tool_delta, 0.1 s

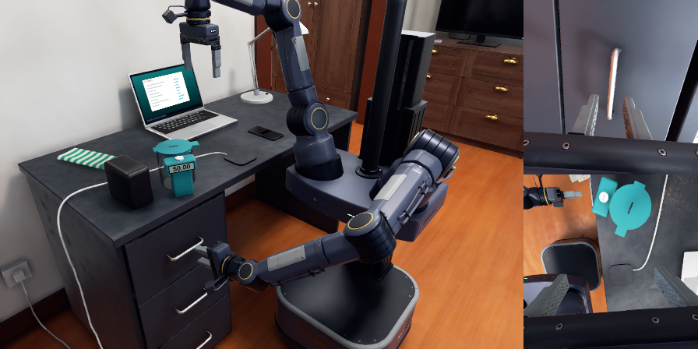R -167 253 1058, 0 100 0, -75 0 66, 110. L -177 750 851, -73 25 64, -19 -97 16, 31. Camera 864, 0 49 87, 100 -1 0

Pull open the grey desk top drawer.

R500500500500500500500 L500501515
